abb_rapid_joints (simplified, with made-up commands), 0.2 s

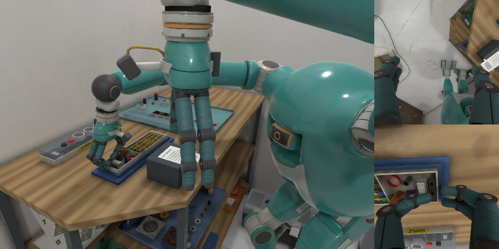R joints 121 35 -80 52 90 -89 -6, 672 -85 50, 9 -6 -99, 65 76 1, 15, tips 0 -17 130, 12 15 131, -12 15 131. L joints 156 75 -102 83 -59 103 -51, 522 263 288, 0 0 -100, 0 -100 0, 126, tips 0 75 145, 12 -74 147, -12 -74 147. Torso joints 354. Base. Camera 593 555 462, -22 -88 -42, -97 23 3
T_ROB_R: MoveAbsJ [120.7,35.2,-80.2,52.4,90.5,-88.6,-5.5], v10, fine, tool0;
T_ROB_R: g_MoveTo 15.0;
T_ROB_R: Set_thumb [0.0,-16.9,129.6];
T_ROB_R: Set_index [11.5,15.2,131.0];
T_ROB_R: Set_middle [-11.5,15.1,130.9];
T_ROB_L: MoveAbsJ [155.8,74.8,-101.6,83.1,-59.5,103.4,-50.7], v10, fine, tool0;
T_ROB_L: g_MoveTo 126.1;
T_ROB_L: Set_thumb [0.0,75.1,145.4];
T_ROB_L: Set_index [11.5,-74.1,146.5];
T_ROB_L: Set_middle [-11.5,-74.1,146.5];
Set_torso [353.8];
Set_base [0.0,0.0,0.0];

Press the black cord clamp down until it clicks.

T_ROB_R: MoveAbsJ [120.9,34.4,-82.4,55.1,86.6,-87.2,-1.9], v60, fine, tool0;
T_ROB_R: g_MoveTo 14.7;
T_ROB_R: Set_thumb [0.0,-16.7,129.7];
T_ROB_R: Set_index [11.5,14.6,131.1];
T_ROB_R: Set_middle [-11.5,14.6,131.1];
Set_base [-0.1,0.1,0.0];
